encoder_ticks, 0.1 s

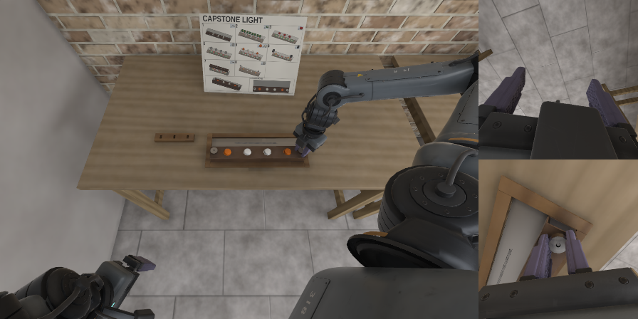R joints 64 100 -92 123 -65 -11 33, 250 -494 894, 0 0 -100, -97 23 0, 24. L joints 141 21 -132 134 -45 22 -155, 340 120 1077, 0 0 -100, 20 -98 0, 94. Torso joints 451. Base. Head -52 63. Camera 199 -50 1564, 28 -36 -89, -79 -62 0
2778,3188,1004,3444,1312,1927,2427,24,3654,2289,546,3575,1539,2298,288,94,451,0,0,2048,1457,2765

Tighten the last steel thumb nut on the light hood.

2774,3190,1006,3444,1319,1930,2714,0,3654,2289,545,3575,1539,2298,288,94,451,0,0,2048,1459,2765
